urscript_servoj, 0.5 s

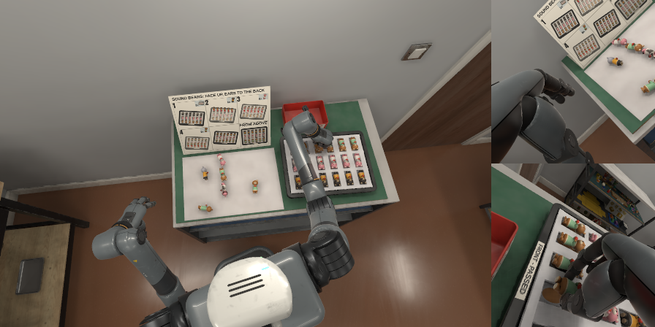R joints 19 24 5 73 -13 -109 108, 490 -530 962, 0 0 -100, -53 -85 0, 7, tips 17 30 123, 25 63 125, 6 45 64, -13 42 57. L joints -2 1 6 144 22 -108 -19, 419 249 1111, 0 -1 -100, -89 45 0, 96, tips 17 13 122, 29 -106 123, 6 -107 125, -18 -107 121. Torso joints 813. Base. Camera 129 -19 2093, 33 -13 -93, -39 -92 -1
servoj([0.3359, 0.4199, 0.0935, 1.2777, -0.2327, -1.9063, 1.8901]) # right
rq_move(235) # right
set_thumb([0.017, 0.030, 0.123]) # right
set_index([0.025, 0.063, 0.125]) # right
set_middle([0.006, 0.045, 0.064]) # right
set_ring([-0.013, 0.042, 0.057]) # right
servoj([-0.0299, 0.0257, 0.1053, 2.5102, 0.3845, -1.8927, -0.3313]) # left
rq_move(0) # left
set_thumb([0.017, 0.013, 0.122]) # left
set_index([0.029, -0.106, 0.123]) # left
set_middle([0.006, -0.107, 0.125]) # left
set_ring([-0.018, -0.107, 0.121]) # left
set_torso([0.813])
set_base([0.000, 0.000, 0.0000])

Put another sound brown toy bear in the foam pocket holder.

servoj([0.3144, 0.4148, 0.0758, 1.2622, -0.2308, -1.8460, 1.8747]) # right
rq_move(230) # right
set_thumb([0.017, 0.028, 0.123]) # right
set_index([0.025, 0.064, 0.125]) # right
set_base([0.000, 0.000, 0.0003])
